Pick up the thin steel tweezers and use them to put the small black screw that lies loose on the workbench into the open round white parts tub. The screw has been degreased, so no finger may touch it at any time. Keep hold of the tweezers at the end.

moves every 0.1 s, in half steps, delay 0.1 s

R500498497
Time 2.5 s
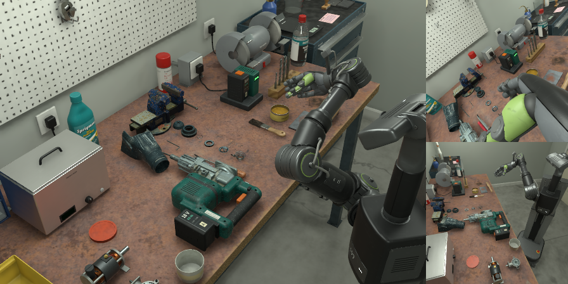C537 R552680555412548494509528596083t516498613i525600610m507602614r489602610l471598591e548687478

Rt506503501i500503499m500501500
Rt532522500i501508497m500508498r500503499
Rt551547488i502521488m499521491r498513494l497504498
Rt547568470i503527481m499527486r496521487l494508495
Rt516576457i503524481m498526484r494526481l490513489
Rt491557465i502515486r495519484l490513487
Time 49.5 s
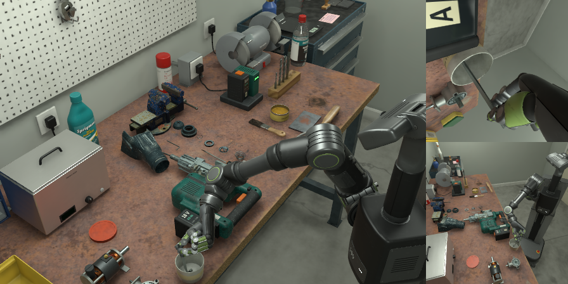C537 R473738454413521455549545426001t516541613i525563613m506553614r488547558l474544553e563674477

R492496494
R491492492l500500501
R495484494i500499500r500500501
R501472499t499501500
R506462500
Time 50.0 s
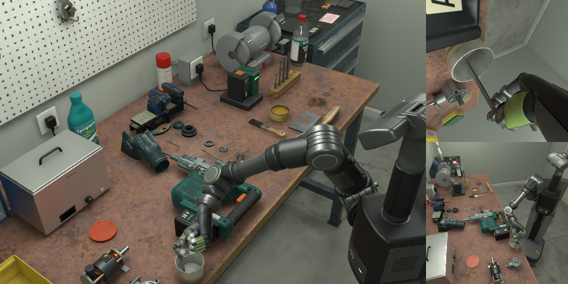C537 R471737453413521455549545426001t517541613i525564613m507553614r488546560l474544555e563674477

R507470502
R504484499m500499500
hold
Rl500500501
hold
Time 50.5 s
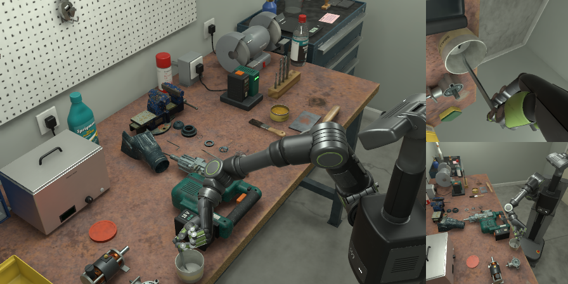C537 R472732454413521455549545426002t516541613i525564613m507554615r488546561l474544555e565673477

R504480499t500505498i500499499m500497498
R506446500t500506498i500498500r500500499l500500499e522492491
R508418503m500497498r500500498l501500498
R512412508
R514426509m499496499
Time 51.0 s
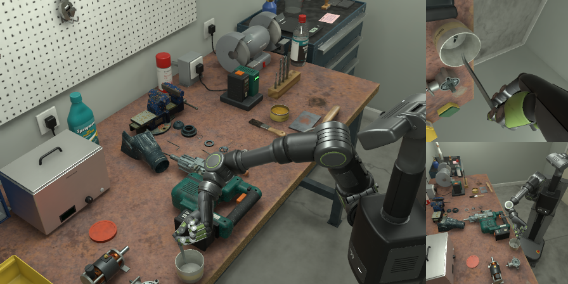C537 R473722454413521455549545426001t517542613i525563613m507554614r488547559l474544555e570671476

R511448512r500501499l500501499
R507470507
hold
hold
hold
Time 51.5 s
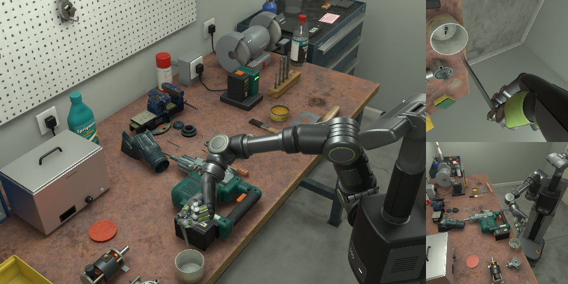C537 R474713456413521455549545426000t516542613i525563613m506553615r488547558l474545554e573670477

hold
hold
hold
hold
hold
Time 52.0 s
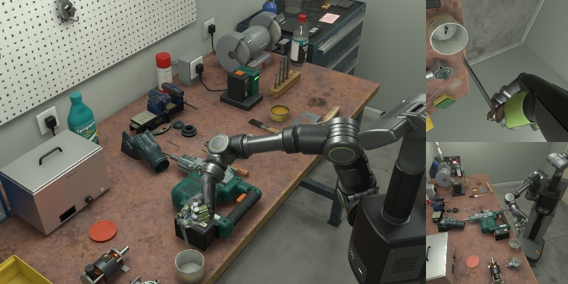C537 R474713456413521455549545426000t516542613i525563613m506553615r488547558l474545554e573670477

hold
hold
hold
hold
hold
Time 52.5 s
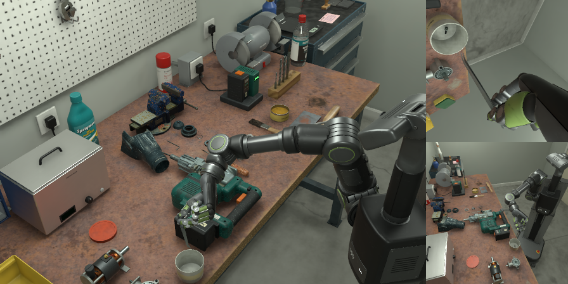C537 R474713456413521455549545426000t516542613i525563613m506553615r488547558l474545554e573670477

done
